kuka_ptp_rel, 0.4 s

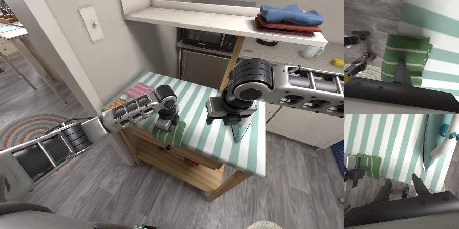R joints 82 37 -86 122 67 -90 73, 408 -102 1018, 30 0 -95, 18 -98 5, 54. L joints 44 21 -59 93 44 -97 -51, 444 76 875, 9 -2 -100, 95 -28 10, 0. Torso joints 485. Base. Head 9 49. Camera 117 12 1355, 65 10 -75, 15 -99 0

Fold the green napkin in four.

L: PTP_REL {A1 0.05, A2 -3.16, A3 -1.32, A4 -0.41, A5 -1.32, A6 -0.87, A7 2.51}
L: GRIP(0.4)
